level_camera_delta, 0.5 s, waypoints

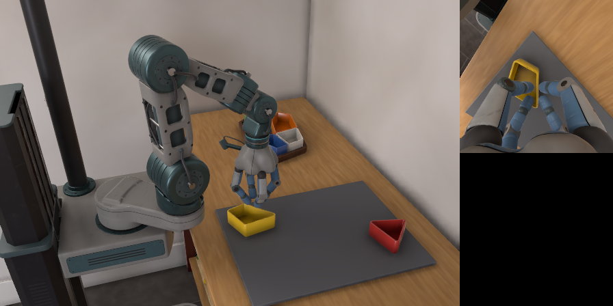R 38 749 994, -4 100 -6, 97 5 25, 21, tips 0 -20 157, 20 0 157, 0 20 157, -20 0 157. Base. Camera 834, -2 52 85, 100 4 0

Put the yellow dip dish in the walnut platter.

R500528500500500500495t500505500i495500500m500496500r505500500 B500500500
